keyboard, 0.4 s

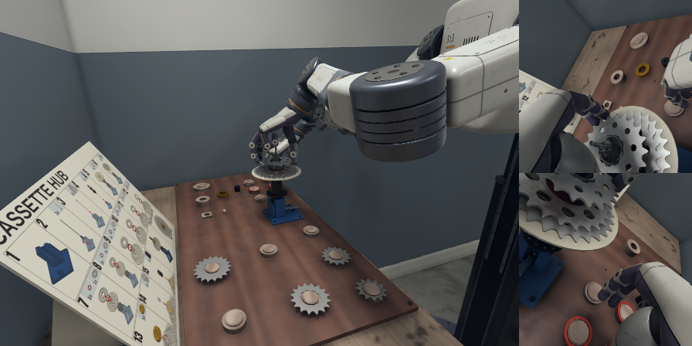R 55 306 809, -1 100 0, -95 -2 -31, 54, tips 15 12 125, 24 82 126, 7 82 126, -10 41 66, -21 39 60. L 34 209 680, -3 100 -4, 94 1 -33, 82, tips 15 2 125, 24 -95 126, 7 -95 126, -10 -43 56, -22 -41 51. Base. Camera 1210, -2 34 94, 100 5 0

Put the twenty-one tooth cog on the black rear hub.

L> f7 s1 i2 x15
